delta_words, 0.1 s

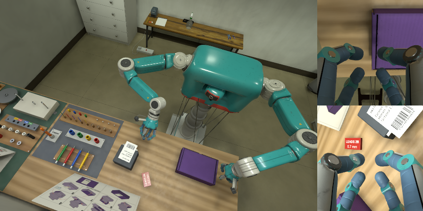R -3 875 323, -27 78 -57, 48 62 62, 24, tips 0 -19 123, 18 0 123, 0 18 123, -18 0 123. L 431 890 128, 0 100 0, -90 0 -43, 28, tips 0 22 122, 20 0 122, 0 -20 122, -21 0 121. Base. Camera 1077, 7 85 52, 100 -8 0

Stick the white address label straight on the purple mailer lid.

R left 26 down 12 away 14 tipnear 4 ccw 8 tipleft 11 open 1t500500500i500500500m500500500r500500500 L right 0 tipaway 0 open 6t500503501i504500501m500495501r496500501 B500500500
